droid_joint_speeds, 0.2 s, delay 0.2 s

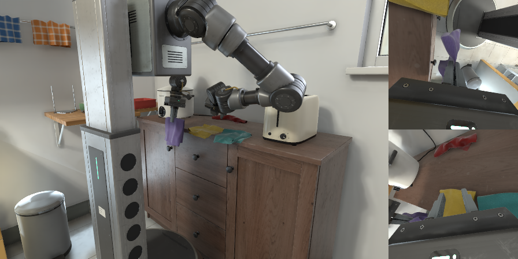R joints 39 41 -100 134 39 -59 57, 417 -94 891, 67 47 -57, 32 -88 -35, 40. L joints 85 14 -117 123 -67 -8 101, 320 127 850, -19 2 -98, -98 9 19, 3. Torso joints 777. Base. Camera -528 -755 1080, 74 64 -23, 65 -76 -1

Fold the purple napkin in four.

[0.00, 0.01, 0.00, 0.00, 0.00, 0.01, 0.00, 0.64, 0.01, -0.02, 0.02, -0.36, 0.00, 0.23, -0.30, 0.97, 0.000, 0.000, 0.000, 0.00]
